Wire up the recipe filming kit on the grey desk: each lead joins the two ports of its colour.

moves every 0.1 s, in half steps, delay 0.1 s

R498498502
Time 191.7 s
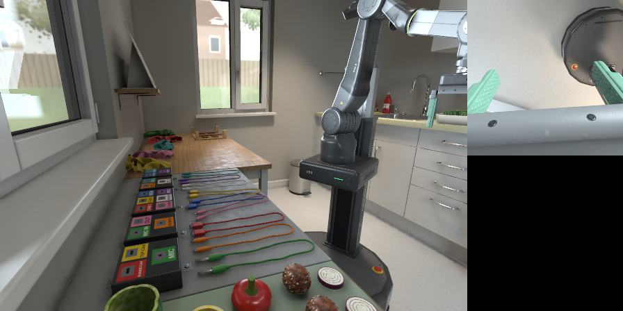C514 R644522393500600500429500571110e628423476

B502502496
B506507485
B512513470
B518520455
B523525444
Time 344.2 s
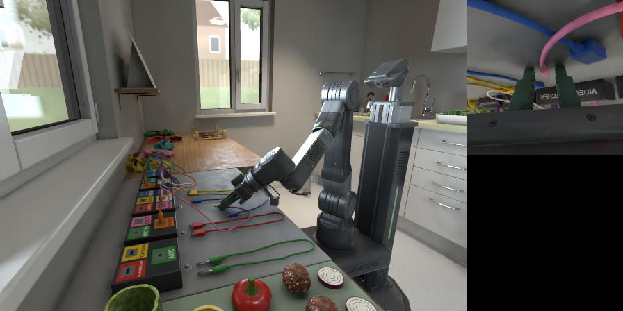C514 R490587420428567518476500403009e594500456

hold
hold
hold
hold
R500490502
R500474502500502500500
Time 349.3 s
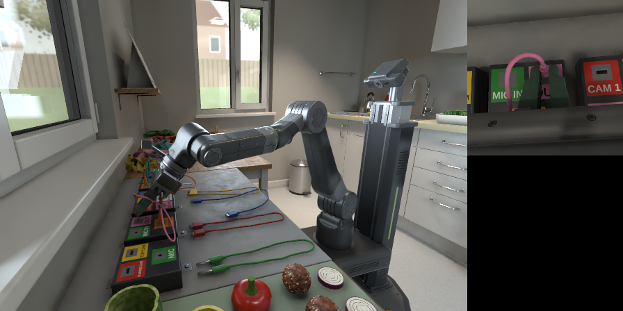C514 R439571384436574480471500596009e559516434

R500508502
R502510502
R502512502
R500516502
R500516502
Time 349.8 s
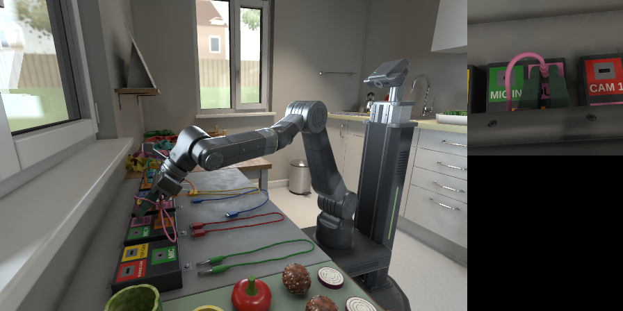C514 R439573383436574480470500596009e559516434

R500516502
R500516502
R500520502
R500522502
R500524502
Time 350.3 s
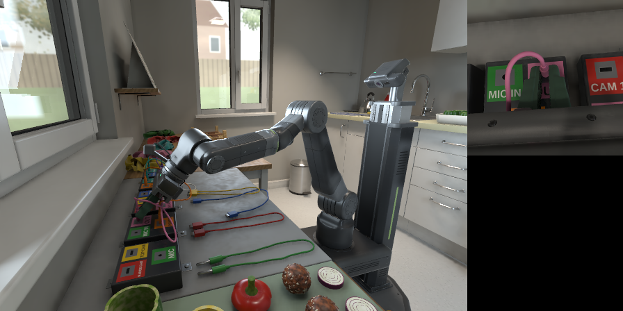C514 R439574383435573479470501596009e559516434

R500526502
R500526502
R500522502
hold
hold
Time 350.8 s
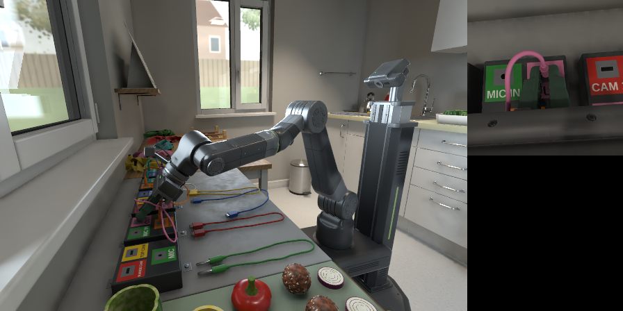C514 R439575383435573479470500595009e559516434

R500510502502502498500
R500500502500500500511
R500498502
hold
hold
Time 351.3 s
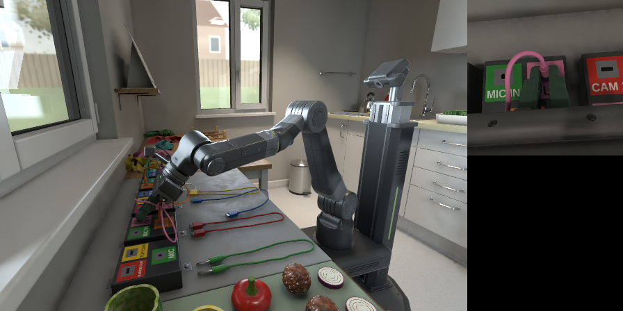C514 R439575383435573479470500595009e560516435

hold
hold
R502496502
R511488504
R522476507
R540454514
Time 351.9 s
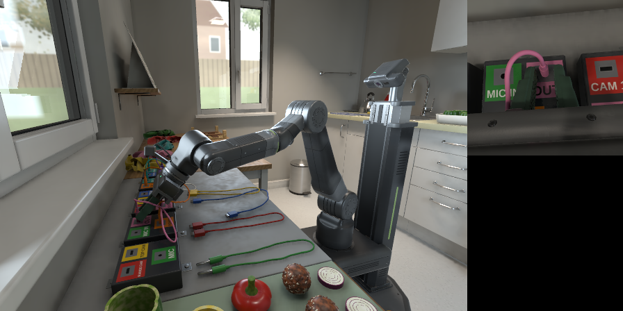C514 R440574384435573479470500595020e562515436

R557436518
R583420523500498500500
R598416526506492501500
R597428524522476507500
R586450518536460513500
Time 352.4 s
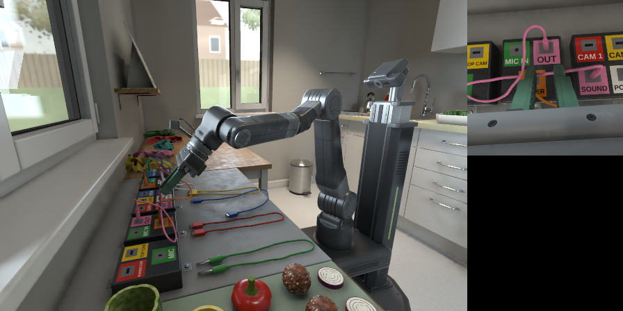C514 R458557389435573479468499595020e577506445

R574466510544448515500
R567472506549444516500
R562478503551442518500
R557482500553440519500
R552486493553440519500
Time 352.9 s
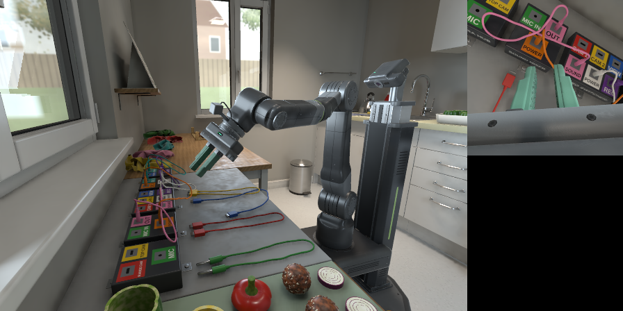C514 R479547392434571477431454556020e595500457

R548492485553440519503
R543498480554440521500
R537502473554440521500
R531508465556440521500
R526512460554440521500
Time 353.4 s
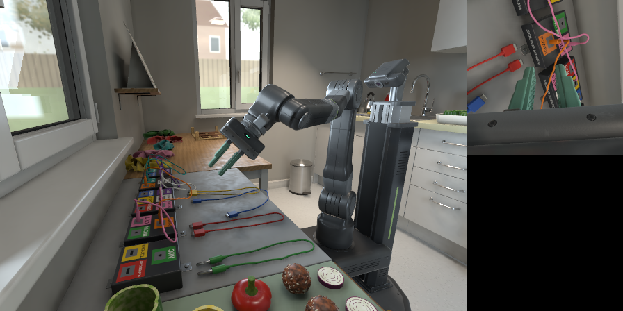C514 R491546386433570476432429483023e600500459

R521516456554442521500
R516520453554442523503
R512524450554442523500
R508524451552442521500
R504524452552442521500
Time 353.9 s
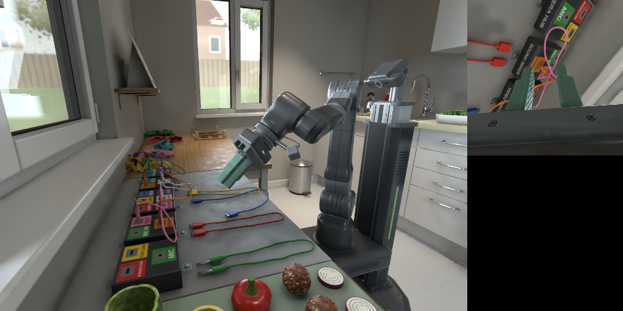C514 R495551373432569475474445421026e597500454

R498526453554444523500
R495534456554444523500
R491542459550446522503
R488552466541456518500
R491558475529470512500
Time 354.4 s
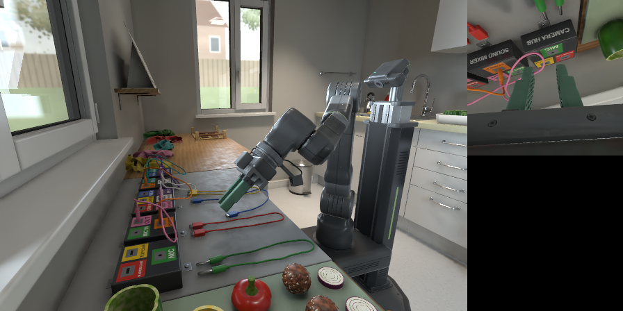C514 R494561361431567473527489404026e592503444

R493550487514484507500
R497534497
R500516502
hold
hold
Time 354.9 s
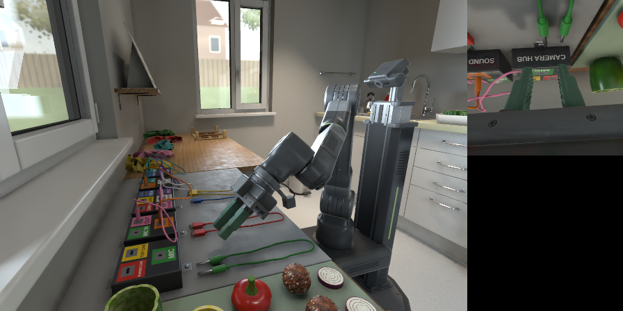C514 R493571358431567472538500407029e590504441

hold
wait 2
R498506500
R496516499500500500497
R491534496
R491548496
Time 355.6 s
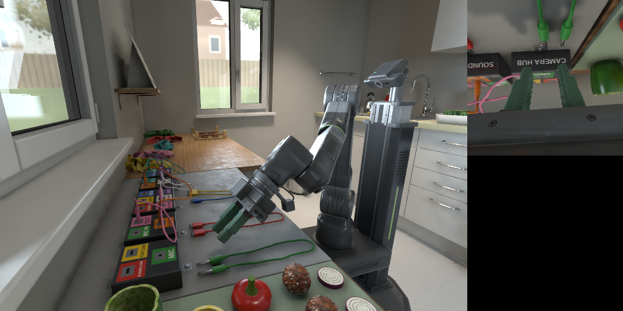C514 R492575358431567472537500407029e588505439

R491554498
R496552499
R498540498
R500524500
R500508502
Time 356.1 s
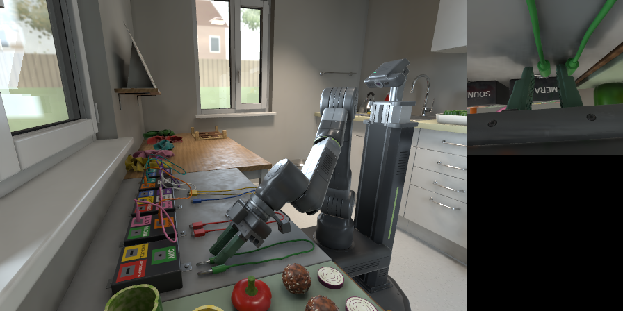C514 R490587357431567472537500407026e584507435

R502502502500500500474
hold
hold
hold
hold
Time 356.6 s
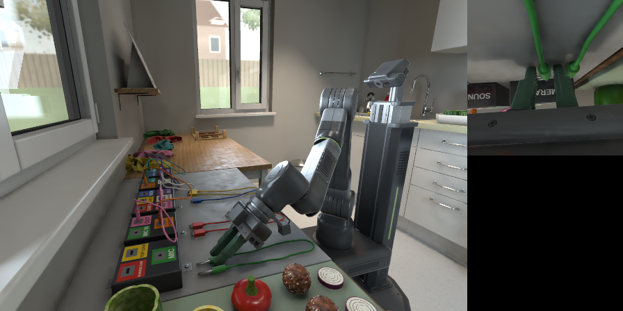C514 R491587357431567472537500407013e584507435

R500502502
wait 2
R502488502
R507472503
R516448507495506497500
R523430511487514495500
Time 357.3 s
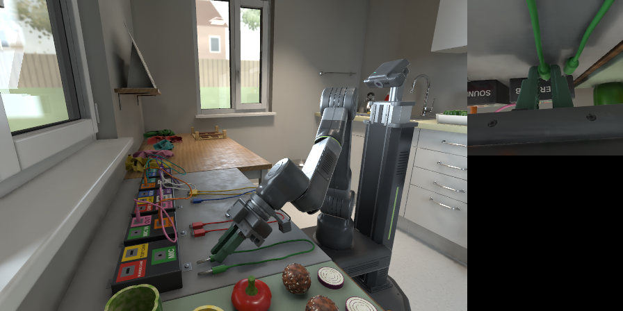C514 R491583357431567472537500407012e587506437

R526422515473528488500
R525422519459542482500
R519430522453550480500
R514438526450552478500
R507446531450554478500
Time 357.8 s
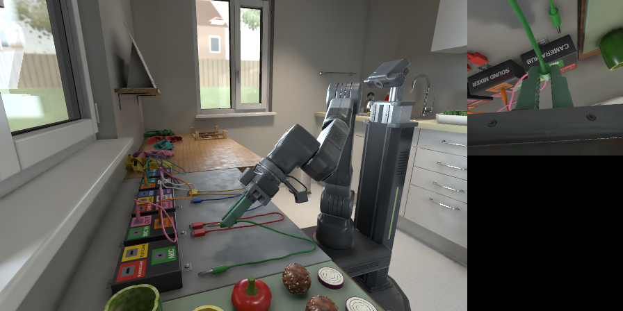C514 R497564362432568473502465406012e594502447

R502452536450556478500
R492456541448556479500
R487462542448556479500
R476466542448556479500
R467470538448558479500
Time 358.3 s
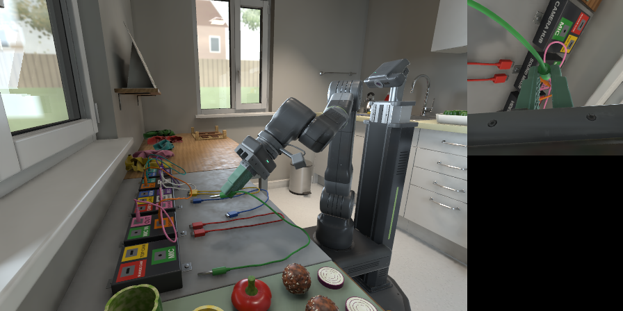C514 R496552372433570475450433446012e597501453

R456472532451558480500
R448474524453556482500
R437478512453554482500
R429480503453552482500
R421484497455552483500
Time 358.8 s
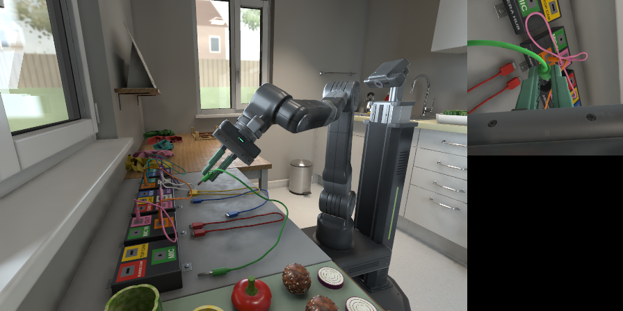C514 R483546378434572477426433506012e592502450

R419486493456552485500
R418494489458550485500
R417498487458550485500
R419508485456552487500
R425520484456552487500
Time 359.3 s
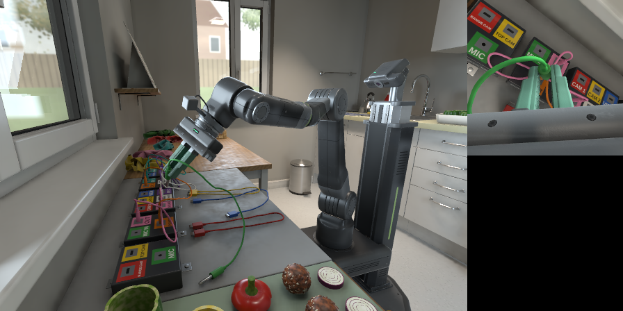C514 R459544375435574479437464568012e572510436

R433536486458550487500
R442552488460548486500
R457564491469536490500
R474570495482522494500
R489554498491510498500
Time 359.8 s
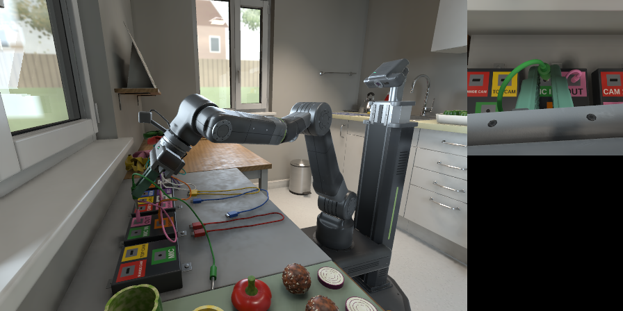C514 R444555371436574481467496594012e561518429

R498534500
R500516502
hold
hold
hold
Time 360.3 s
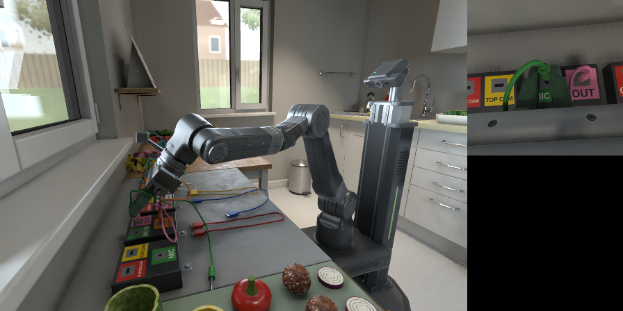C514 R442564370436574481471500596012e559519428

hold
hold
hold
R502502502
R502506502
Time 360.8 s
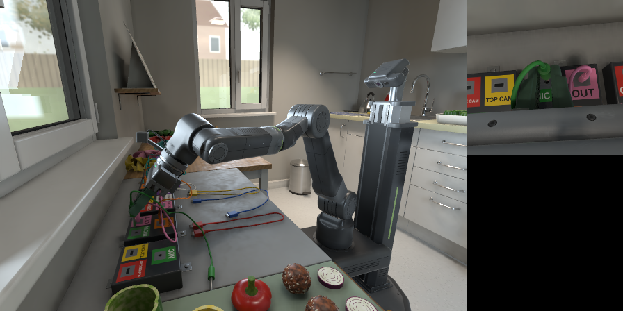C514 R442564370436574481471500596012e559519428

R502508502
R502508502
R502508502
R502508502
R502508502
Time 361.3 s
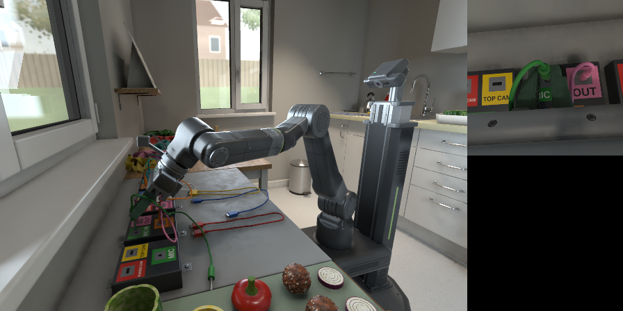C514 R442567370436574481471500596012e559519428

R500508502
R500508502
R500510502
R500512502
R500510502
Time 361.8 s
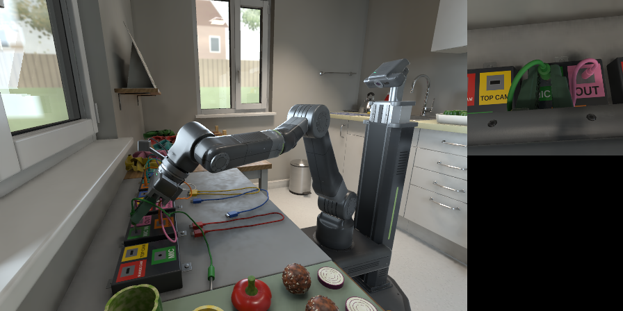C514 R443570370436575481471500596012e559519428

R500510502
R500512502
R500516502
R500516502
R500514502
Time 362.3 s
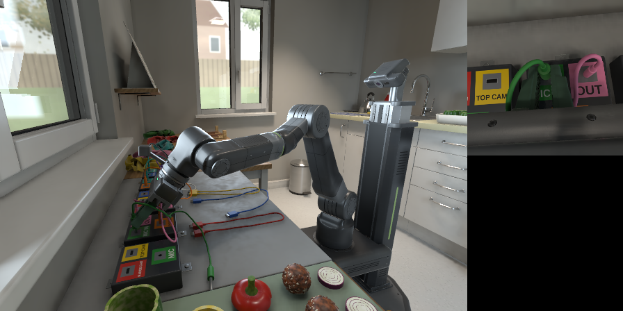C514 R443572370436574481471500596012e559519428

R500518502
R500522502
R500524502
R498528502
R498532502
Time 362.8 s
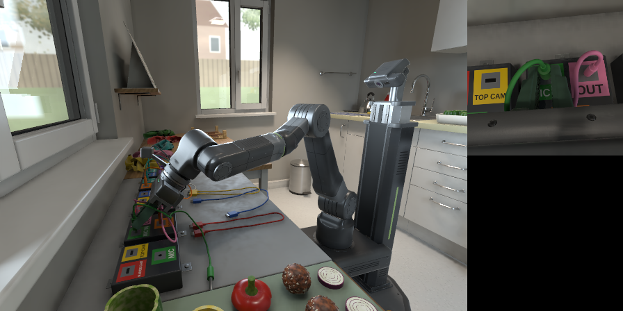C514 R443573370435573480471500596012e559519428

R500528502
R500520502
R500520502
R500522502
hold
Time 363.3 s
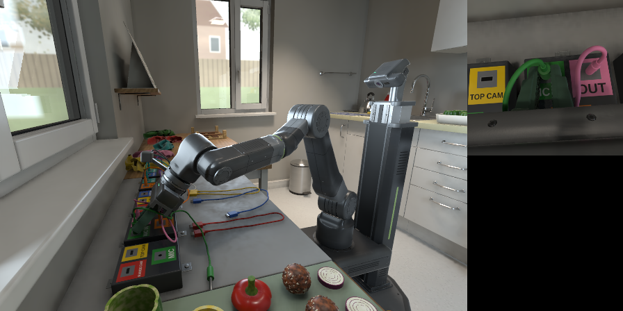C514 R443575370435573480471500596012e559519428

hold
R500510502502500498500
R500500502500500500512
R500498502
hold
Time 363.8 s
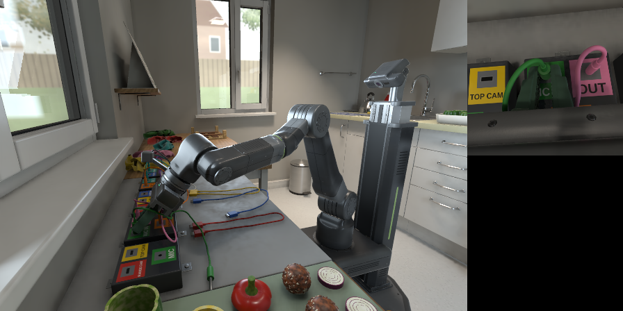C514 R443575370435573480471500596012e560519428

hold
hold
R502498502
R504496501
R509488504
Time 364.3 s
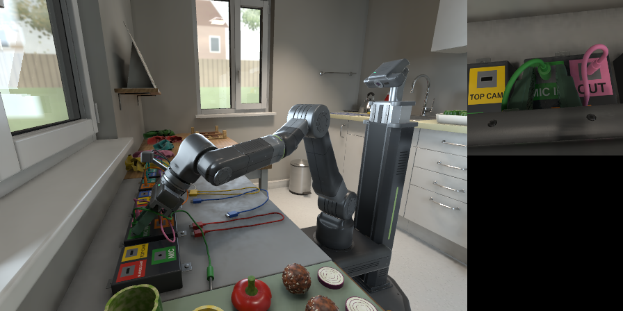C514 R443575370435573480471500596024e560519428

R520476508
R540454514
R559434518
R583420523498500500500
R598416526493502497500
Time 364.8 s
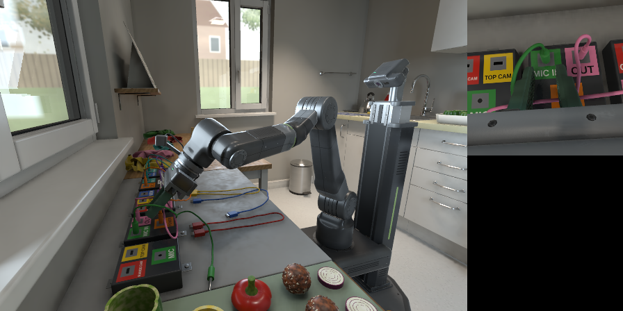C514 R455562374434573479471501596024e571511435

R602426525477510491500
R595444522460518484500
R587460516448524479500
R582468511443526472500
R574476502441526464500
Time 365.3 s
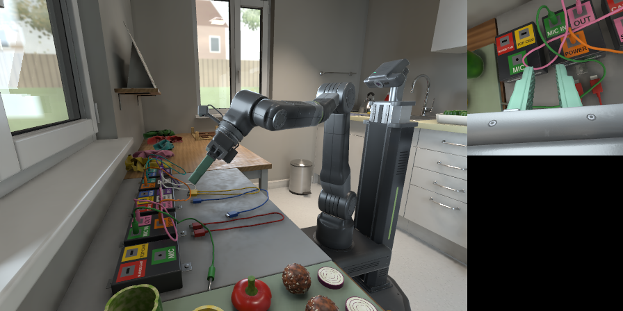C514 R480548379441572463490539591024e591501453

R567482496442528457500
R558494485446528450500
R550500475449526446500
R537508463452526441500
R527516455458526438503
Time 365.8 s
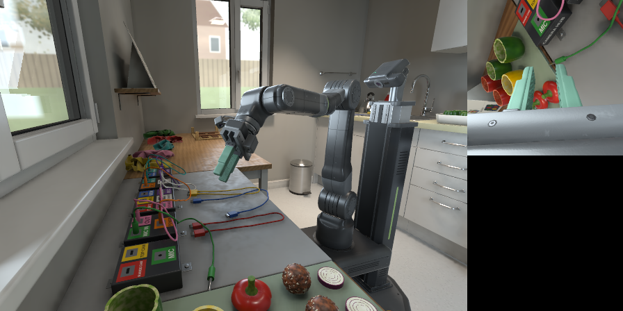C514 R495546374462570440539571558024e596500458

R518524449465526434500
R507526447471526433500
R497530447477524431500
R488534447482522428500
R476540448489522429500
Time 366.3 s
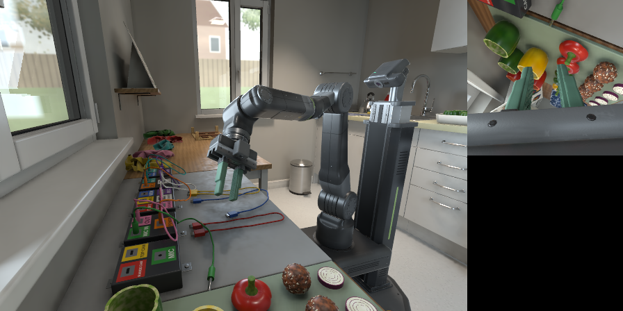C514 R496554359491569428588540527027e582504448

R469546452494522434500
R469554460497516449500
R474558473499510466500
R486550485500506482500
R495534495
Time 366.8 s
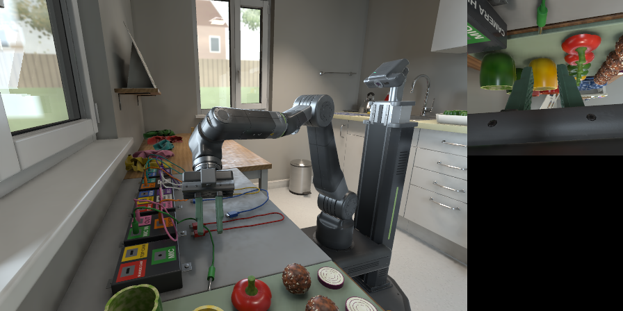C514 R489568350510567427599501514027e566512438

R500516500
hold
hold
hold
R502504500
R503510497500502500500
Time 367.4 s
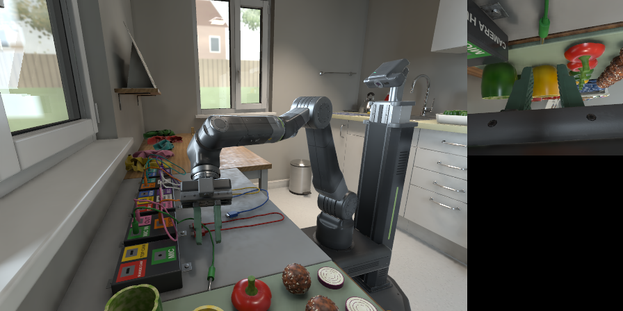C514 R489571349510567427599500514027e564513437

R505520495500508500500
R507528492500512500500
R505534493500516500500
R503538495500516500500
R502540498500510500500
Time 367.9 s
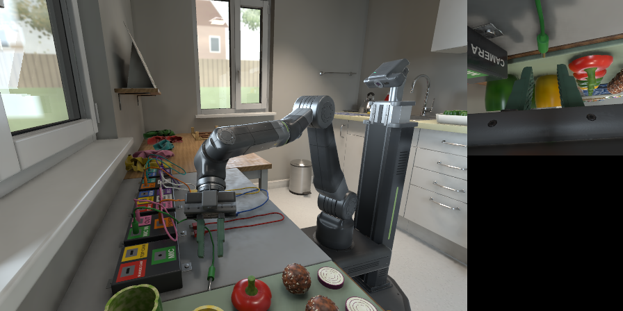C514 R490579347503567426600500504027e566513436

R502540498500506500500
R500532500
R502518502
hold
R500500502500500500473
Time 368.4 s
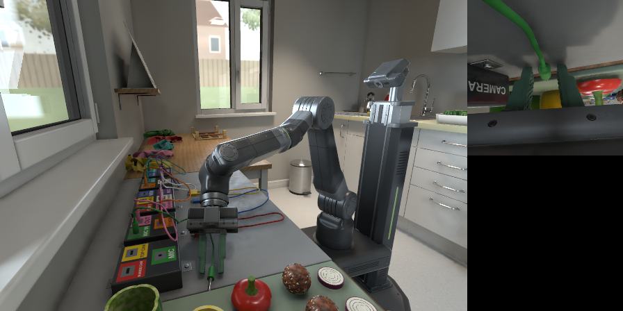C514 R490587347500567426600500500027e565513435

hold
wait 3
R504500499
hold
hold
R502488502
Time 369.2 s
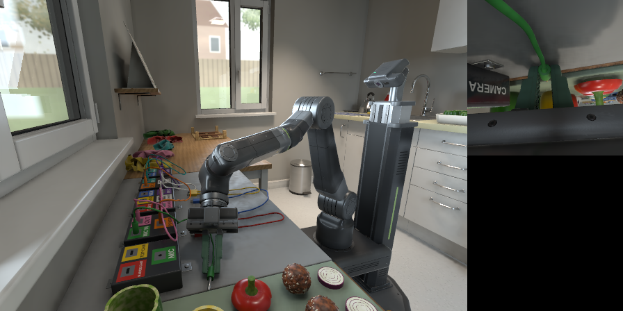C514 R489587347500567426600500500013e565513435

R500472502
R496446501499498506500
R492426502501496512500
R487416505502490528500
R482418504506482546500
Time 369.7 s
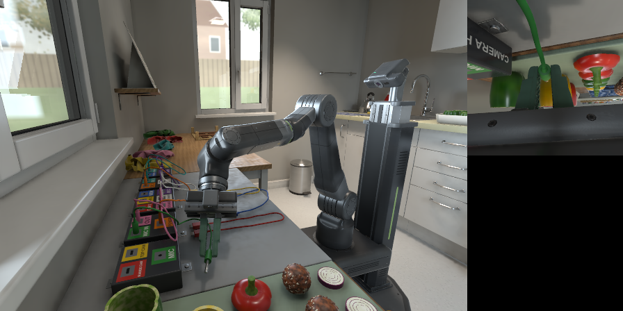C514 R488573347496568427599510504013e569511437

R479426505511478559500
R477440505516476564500
R474450504520474565500
R474458504524472564500
R477466505530470563500
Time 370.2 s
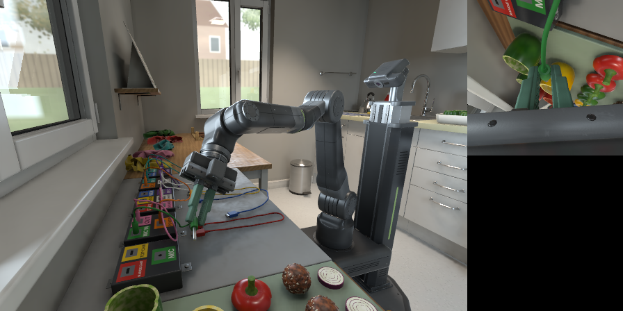C514 R482558348475570433578556528013e574509438

R477470505536470562500
R476476503541470559500
R474480504545470556500
R475484506550468552500
R473490506554468550500
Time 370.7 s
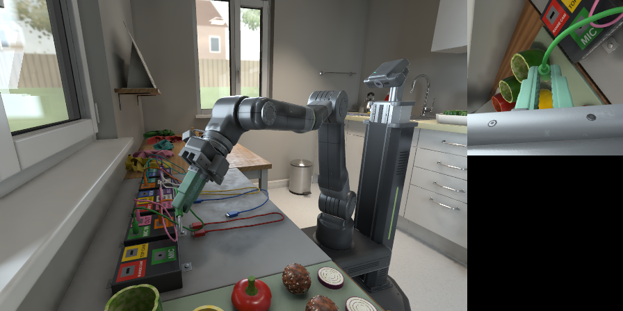C514 R474551349451572451522564573013e576510434

R473494506556468543500
R473500506560468538500
R473512506563466533500
R473524506561468528500
R477538505547476518500
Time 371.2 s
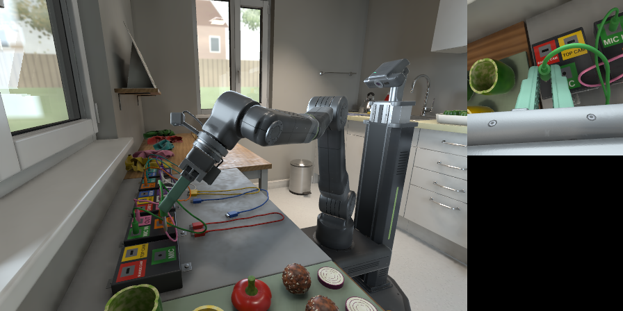C514 R466553350438574475479515597013e572515425

R482550504531484510500
R491544504515492505500
R498530502
R503514503
hold
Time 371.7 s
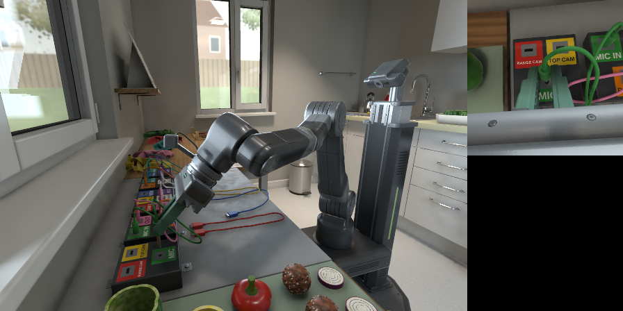C514 R464563350436574481471499596013e570517422

hold
hold
R500502502
R500506500
R502510500
R502508502
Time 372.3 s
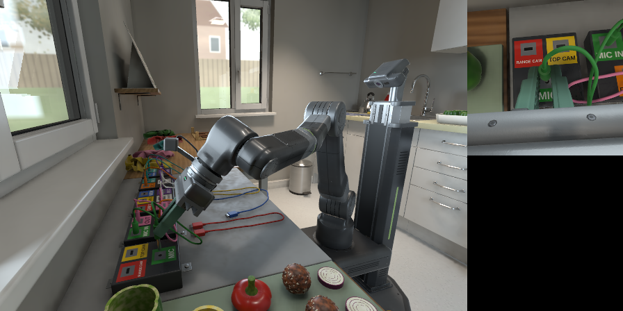C514 R464565350436574481471500596013e570517422

R500508502
R500508502
R500508502
R502508502
R502510502
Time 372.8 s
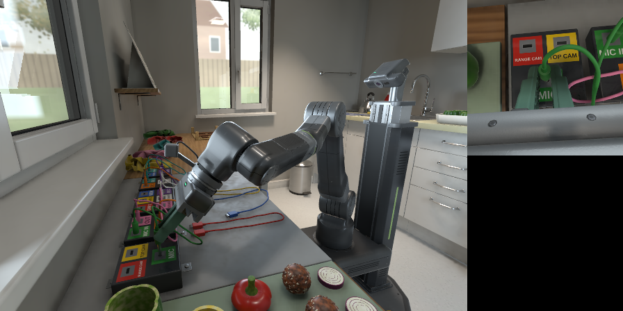C514 R464568350436574481471500596013e570517422

R500510502
R502514502
R502510502
R502510502
R502512502
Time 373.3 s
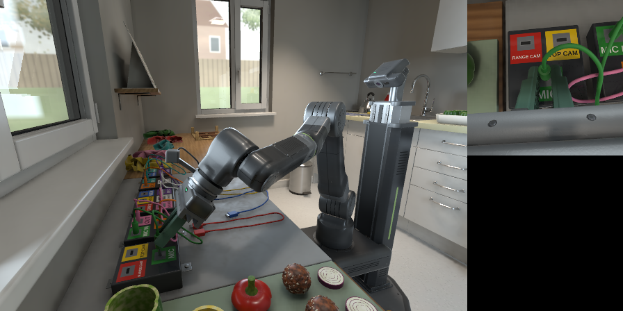C514 R464570350435574481471500596013e570517422

R502514502
R502514502
R502514502
R502518502
R502520500
